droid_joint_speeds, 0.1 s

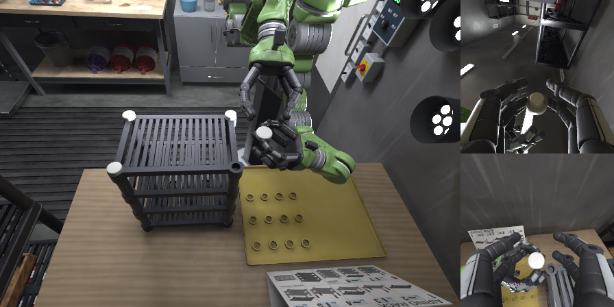R joints -60 57 49 28 145 96 -114, 475 432 617, 49 64 -59, 80 -61 0, 52, tips 18 -34 147, 18 34 147, -18 34 147, -18 -34 146. L joints 61 0 39 80 146 -102 -114, 471 427 531, 73 -55 40, 62 78 -8, 28, tips 18 22 147, 18 -22 147, -18 -23 147, -18 23 147. Torso joints 825. Base. Camera 772 667 947, -40 -46 -79, -81 59 7

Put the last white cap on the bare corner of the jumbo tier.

[0.01, -0.07, 0.01, 0.03, 0.06, -0.02, -0.03, 0.59, 0.000, 0.000, 0.000, 0.000, 0.000, 0.000, 0.000, 0.000, 0.000, 0.000, 0.000, 0.000, -0.04, 0.03, -0.04, -0.01, 0.03, 0.03, -0.26, 0.78, 0.000, 0.000, 0.000, 0.000, 0.000, 0.000, 0.000, 0.010, 0.000, 0.000, 0.000, 0.000, -0.001, 0.000, 0.000, 0.00]
